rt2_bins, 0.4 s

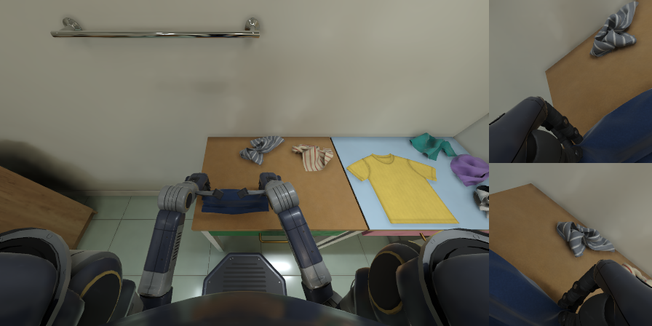R 393 -73 847, 2 4 -100, 100 1 2, 0, tips 15 35 125, 24 49 125, 6 51 125, -10 43 56, -22 42 51. L 392 155 847, 2 -4 -100, -100 0 -2, 0, tips 16 -37 125, 24 -51 126, 6 -50 126, -10 -43 56, -22 -41 51. Base. Head 0 54. Camera 104 0 1447, 58 0 -81, 0 -100 0

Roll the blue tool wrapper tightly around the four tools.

0 133 128 140 128 126 128 255 128 128 128 128 128 128 128 128 128 128 128 128 128 128 128 134 128 141 128 125 128 255 128 128 128 128 128 128 128 128 128 128 128 128 128 128 128 128 128 128 128 128
